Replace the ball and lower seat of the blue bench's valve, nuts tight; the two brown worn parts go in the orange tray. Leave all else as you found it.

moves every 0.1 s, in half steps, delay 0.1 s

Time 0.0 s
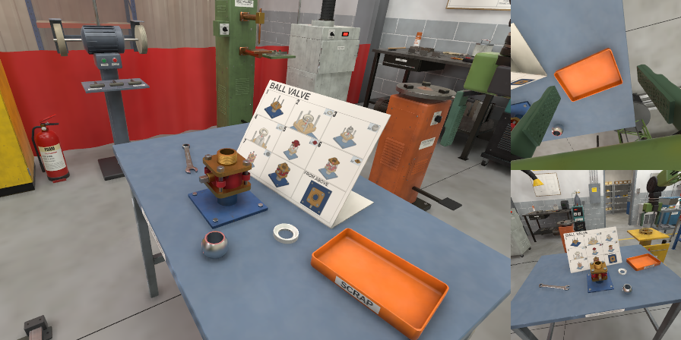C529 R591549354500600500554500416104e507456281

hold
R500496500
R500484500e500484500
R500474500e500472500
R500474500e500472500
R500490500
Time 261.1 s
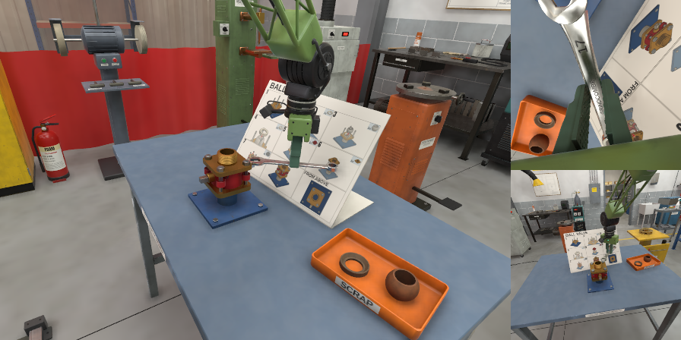C529 R526588410500600500512500599017e466453342

hold
R496498498
R492498496
R489500499
R489500499
R487502497
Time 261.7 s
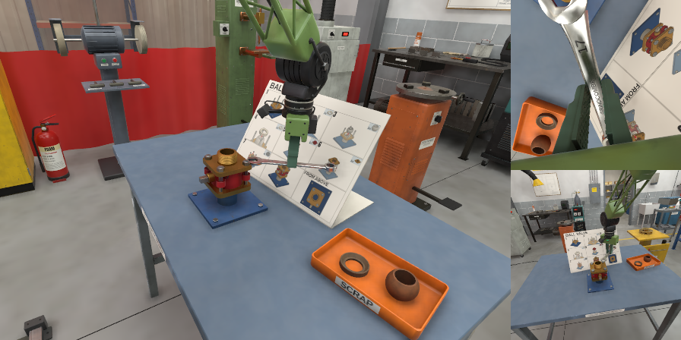C529 R524588410500600500512500599017e464452341

R487500497
R489500499
R489500499498498501500
R489500499
R489502499
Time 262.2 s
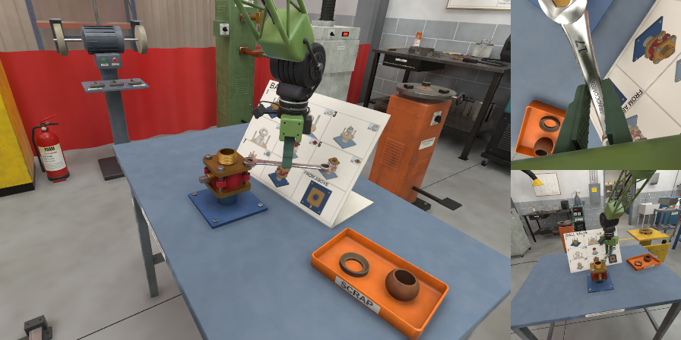C529 R521588409500600500511500599017e463451341

hold
hold
hold
R498498494500508500500
R497498487500516500500
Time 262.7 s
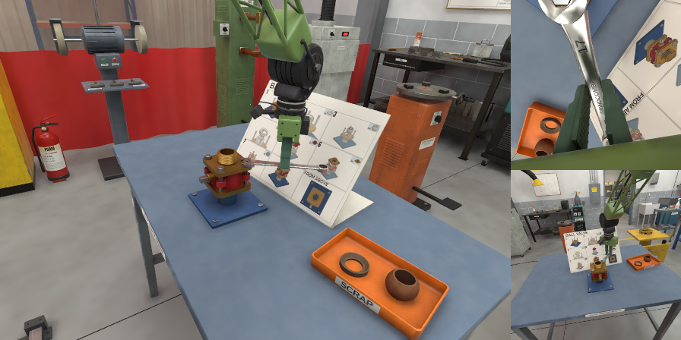C529 R520588409500600500513500599017e462451341

R495498478500526500500
R493498472500532500500
R489500468498538501500
R486498467498540501500
R483498467498540501500
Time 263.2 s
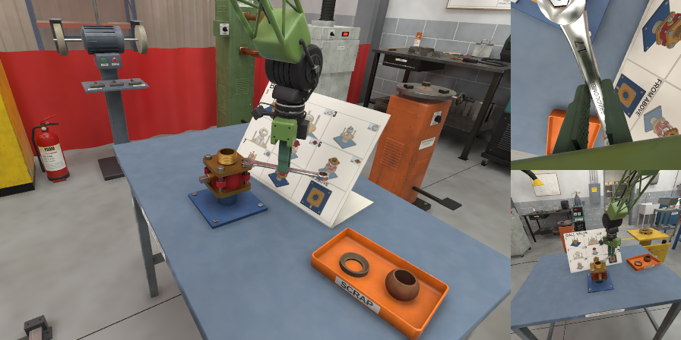C529 R519588403501600501539499592017e461447337

R482498469497540503500
R479498468497540503500
R477500470498540504500
R476498471498540504500
R474498472498540504500
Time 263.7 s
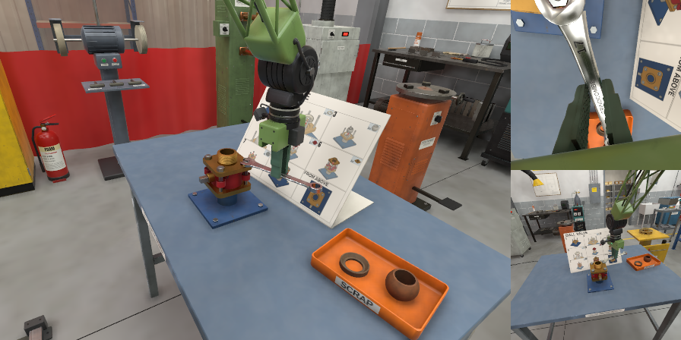C529 R515588396502600501567498574017e459444334

R473498473498540504500
R470498476498540504500
R467498476498542504500
R465498477498542504500
R463498481498542504500
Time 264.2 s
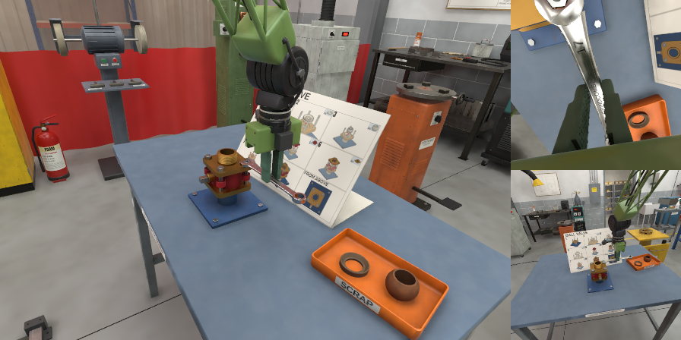C529 R510588391502600501587498548017e456440331

R463498484498540504500
R460498484498542504500
R460498486499542506500
R458498491499542506500
R458498493499540506500
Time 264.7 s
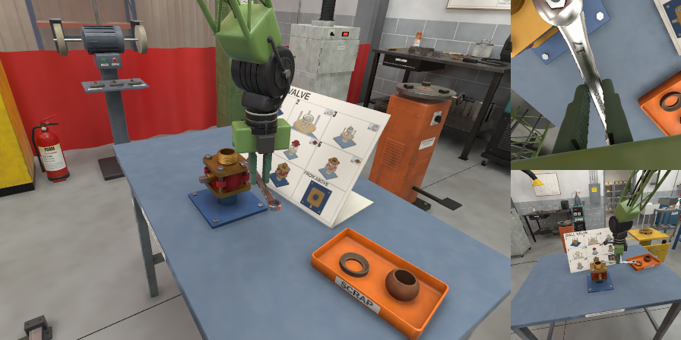C529 R503588388502600500598498518018e452438330

R462498495499534506500
R468498496499526506500
R475498498499518506500
hold
hold
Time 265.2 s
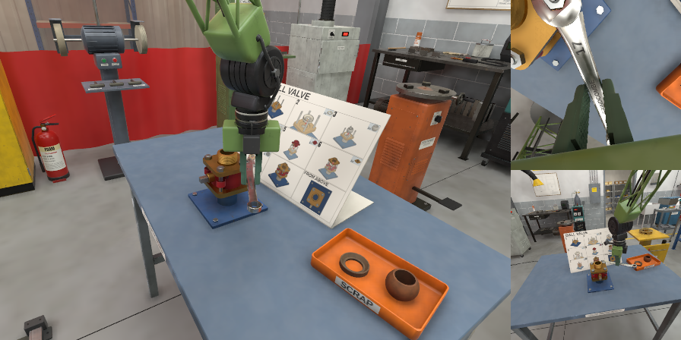C529 R500588388502600500600498502018e450437330

R476498499499516506500
R470498499499522506500
R472498500499518506500
hold
hold
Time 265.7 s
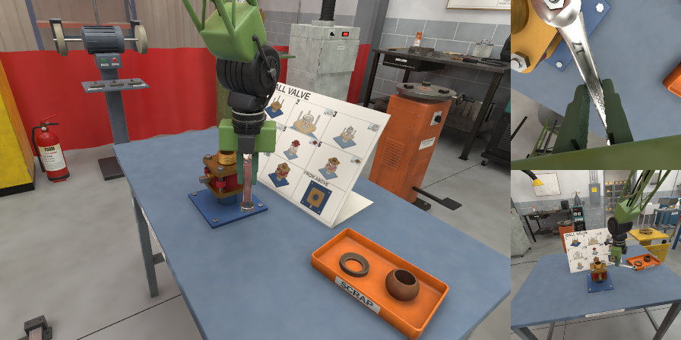C529 R498588387502600500600498494018e449436330

R476500502501516504500
R471498503501522504500
R473498502499518506500
hold
R481498503
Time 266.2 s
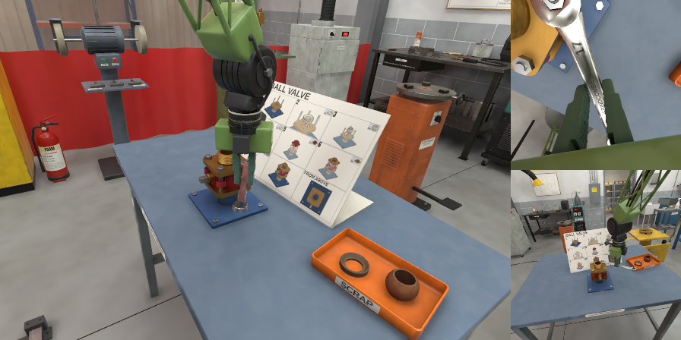C529 R496588387502600500599498487018e448436330

R481498503501508504500
hold
hold
R474498503499516506500
R468498506499522506500
R473498505501518504500
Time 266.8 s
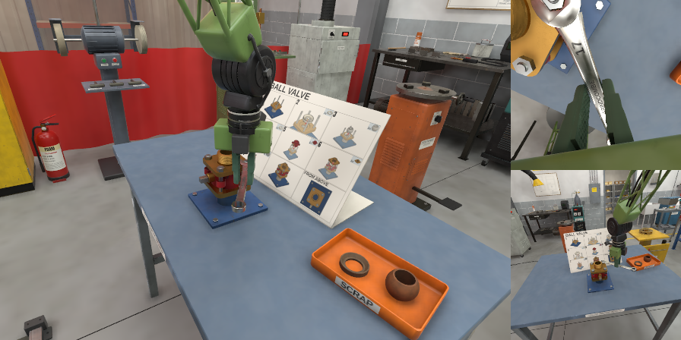C529 R495588388502600499598498482018e448436330

hold
hold
R474498506501516507500
R468498508501524507500
hold
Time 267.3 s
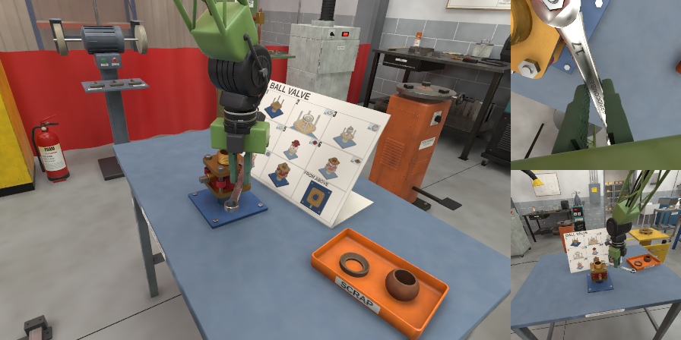C529 R493588388502600499597498474018e447435330

R480498507501510504500
hold
hold
R487498503502498506500
R494498502502488506500
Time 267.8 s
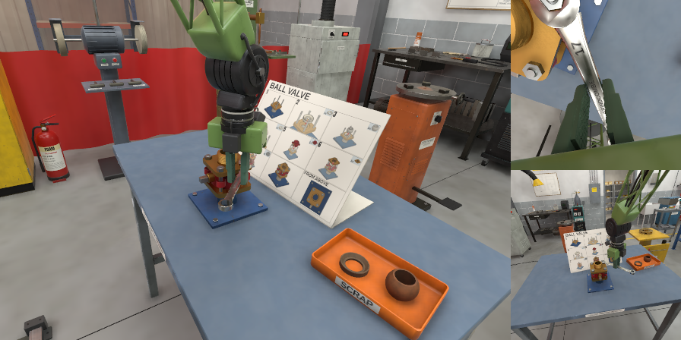C529 R493588388502600499596498473018e447435330

R501498502501484504500
R507498502500484503500
R507498502501486502500
hold
hold
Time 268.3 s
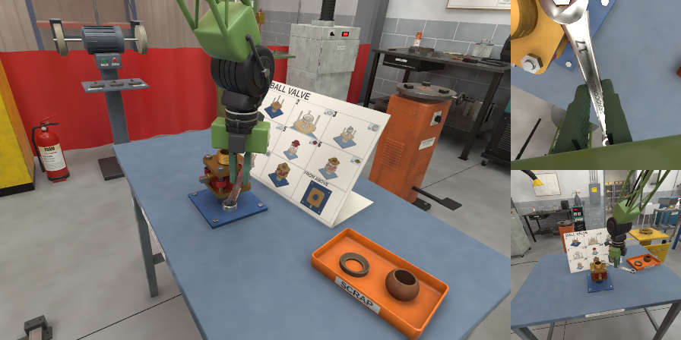C529 R494588388500600499599500484017e448436330

hold
R500498497
R501498492
R502498483
R502496480
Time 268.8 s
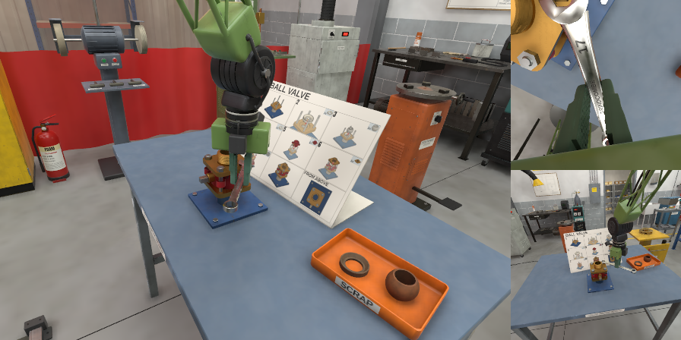C529 R494588386500600500599500484017e448435329

R503496479
R503494482
R503486487
R499472496
R500460497500492500500
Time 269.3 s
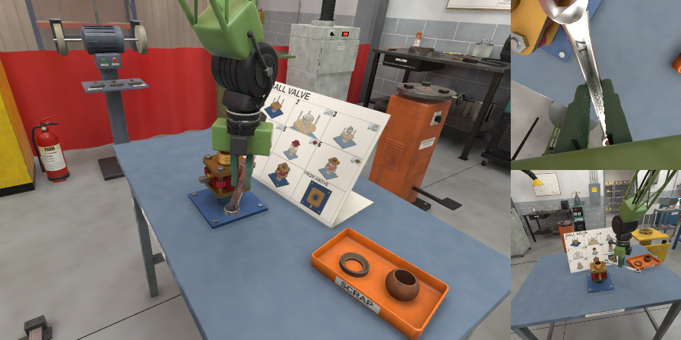C529 R495585382500600500599500485017e447433325

R503458495500480500500
R505464488500462500500
R507474484500446500500
R507486481500442500500
R506502482500448500500
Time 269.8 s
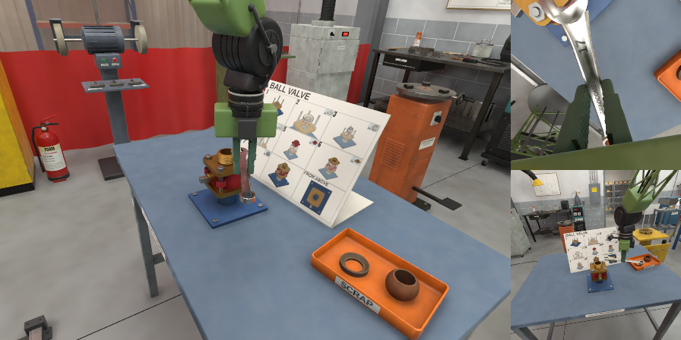C529 R496577378500600500598500522017e445429319

R505524488500460500500
R504538492500474500500
R502540496500486500500
R502534499
R500526500
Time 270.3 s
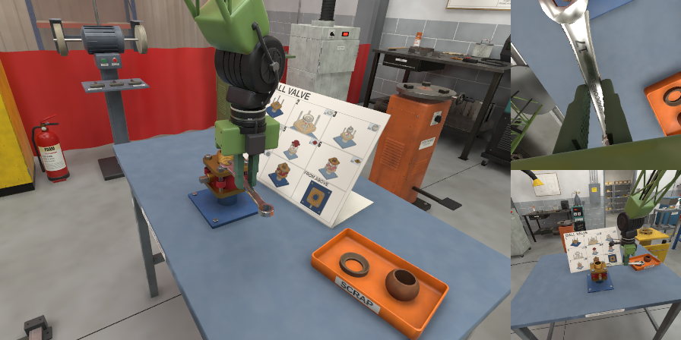C529 R497585376500600500590500543017e449432322

R500518500
hold
hold
hold
R498500501
R495500504
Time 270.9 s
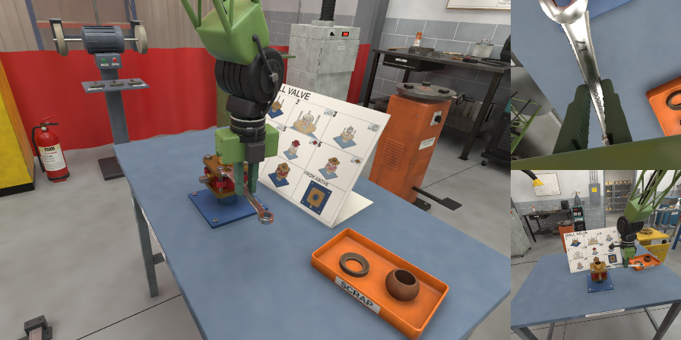C529 R497588377500600500591500543017e450433323

R494500505
R494500505
R495500507
R494500505
R491500505
